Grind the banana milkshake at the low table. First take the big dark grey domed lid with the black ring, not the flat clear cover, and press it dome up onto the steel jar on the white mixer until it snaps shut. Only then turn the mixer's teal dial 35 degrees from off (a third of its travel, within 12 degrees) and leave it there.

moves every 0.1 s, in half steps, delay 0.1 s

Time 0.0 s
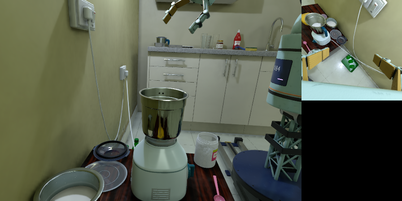C517 R529480482441580484443473578176e605298489

hold
R493516495498498502500
R480540485494496501500
R467566477490496502500
R464576472487494504500
R462580472485494504500
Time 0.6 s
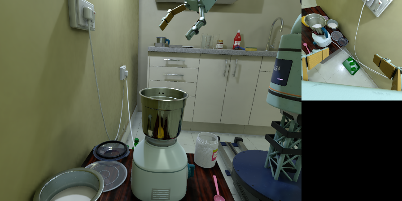C517 R524492478441578478441477577176e588309493

R460582470485492506500
R461582468485492506500
R458584469483494507500
R459586467483494507500
R459588467483494507500
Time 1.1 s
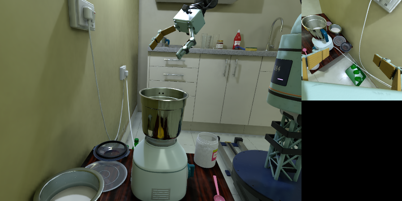C517 R512514469440571464437485576176e561336500

R461588466483494507500
R461590468484494510500
R461592466484494510500
R461592464482494509500
R461592466482494509500
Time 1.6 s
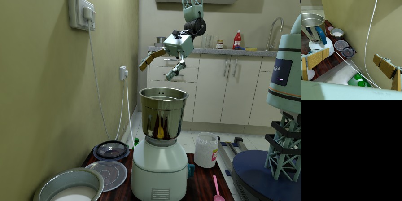C517 R502538460438562451433492574176e541369505

R461594468482494511500
R462594468482496511500
R461594468482496511500
R460592470482496511500
R458592469484498512500
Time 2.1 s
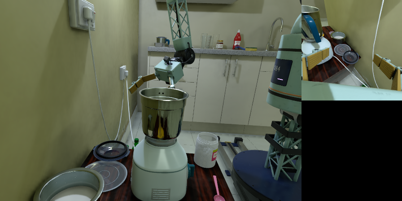C517 R491564451437548439430498571176e528406507

R456592469484498514500
R454592469486498514500
R454588469486500512500
R455582465488502510500
R457574465493502509500
